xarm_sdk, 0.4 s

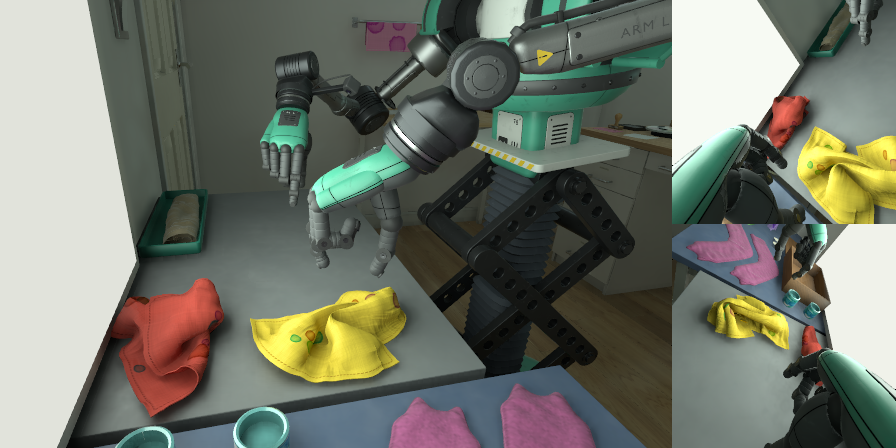R 466 32 863, 0 0 -100, 32 95 0, 60, tips 15 -2 125, 19 98 126, 5 48 97, -10 40 66, -22 39 60. L 453 341 881, 0 0 -100, -88 48 0, 28, tips 15 -17 124, 15 -76 125, 6 -43 74, -10 -40 66, -21 -39 59. Base. Camera 562 718 1089, -22 -89 -39, -97 23 2
right.set_servo_cartesian([465.8, 31.6, 862.8, -179.8, 0.3, 161.5])
right.set_gripper_position(533)
right.move_thumb(14.8, -2.1, 125.2)
right.move_index(18.9, 98.3, 126.0)
right.move_middle(5.1, 47.9, 97.3)
right.move_ring(-9.6, 40.2, 66.4)
right.move_little(-21.7, 38.8, 59.6)
left.set_servo_cartesian([453.3, 341.3, 880.7, 179.9, -0.2, -118.6])
left.set_gripper_position(245)
left.move_thumb(14.9, -17.1, 123.9)
left.move_index(15.4, -76.4, 125.2)
left.move_middle(6.3, -43.1, 74.1)
left.move_ring(-9.6, -40.1, 65.8)
left.move_little(-20.9, -39.3, 59.3)
base.move(0.0, 0.0, 0.0)

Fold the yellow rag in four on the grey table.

right.set_servo_cartesian([465.8, 31.6, 862.7, -179.8, 0.3, 161.5])
right.set_gripper_position(638)
right.move_thumb(14.5, -12.5, 123.0)
right.move_index(14.9, 105.9, 123.3)
right.move_middle(6.0, 43.4, 74.6)
right.move_little(-21.5, 38.8, 59.6)
left.set_servo_cartesian([453.2, 341.6, 881.0, 179.9, -0.2, -118.6])
left.set_gripper_position(247)
left.move_thumb(15.0, -16.8, 123.9)
left.move_index(15.4, -76.5, 125.2)
left.move_middle(6.3, -43.1, 73.9)
left.move_ring(-9.7, -40.1, 65.6)
left.move_little(-21.5, -39.3, 58.7)
base.move(0.1, 0.1, 0.0)
